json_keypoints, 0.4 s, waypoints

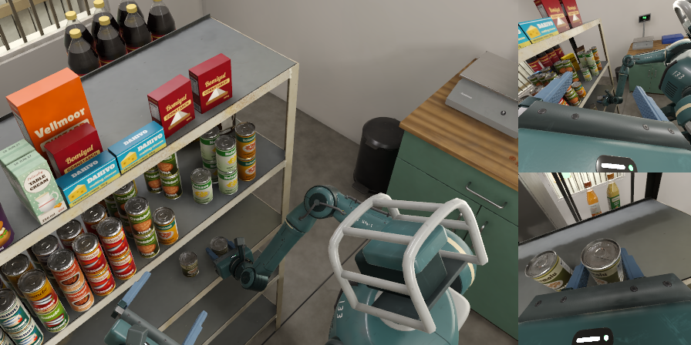R 610 -18 841, 92 -17 -34, -18 -98 -1, 52. L 308 331 1349, 38 -91 -17, -86 -28 -43, 110. Camera -104 544 2143, 47 -49 -73, -72 -69 0
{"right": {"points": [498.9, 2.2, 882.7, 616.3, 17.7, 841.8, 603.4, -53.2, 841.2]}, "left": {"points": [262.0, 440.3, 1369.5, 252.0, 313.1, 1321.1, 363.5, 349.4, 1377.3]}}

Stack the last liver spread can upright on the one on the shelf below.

{"right": {"points": [499.3, 16.5, 943.0, 615.5, 25.8, 901.7, 604.7, -33.0, 901.3]}, "left": {"points": [261.2, 440.6, 1370.5, 251.3, 313.4, 1322.0, 362.7, 349.8, 1378.2]}}
